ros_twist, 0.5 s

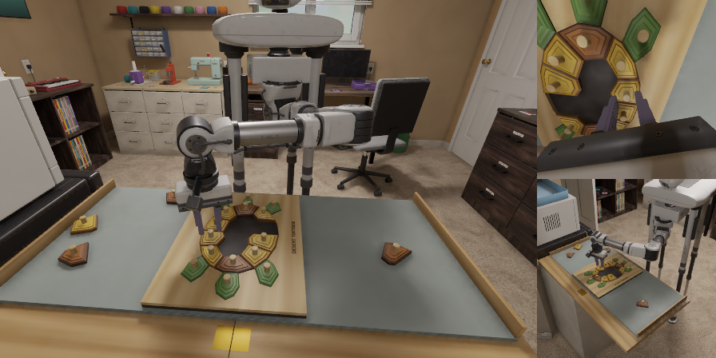R 656 -248 60, -6 2 -100, 13 -99 -3, 29. Base. Camera 1147 -193 449, -86 14 -48, 16 99 1

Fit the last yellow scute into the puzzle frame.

twist: {linear: {x: -0.048, y: -0.139, z: 0.043}, angular: {x: 0.05, y: -0.04, z: 0.99}}
gripper: {position: 0.029}
cmd_vel: {linear: {x: 0.000, y: 0.000}, angular: {z: 0.000}}
